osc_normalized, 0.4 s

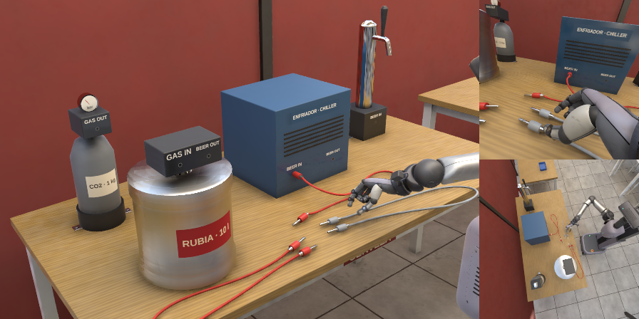R 542 -63 60, 10 67 -74, 99 -4 11, 15, tips 13 20 104, 13 59 105, 5 37 62, -8 34 56. Base. Camera -410 746 749, 82 -41 -41, -47 -88 -4

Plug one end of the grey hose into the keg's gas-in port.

[0.009, 0.099, -0.097, 0.002, 0.000, 0.057, 0.63, 0.000, 0.000, 0.000, 0.000, 0.000, 0.000, 0.000, 0.000, 0.000, 0.000, 0.000, 0.000, 0.000, 0.000, 0.000]
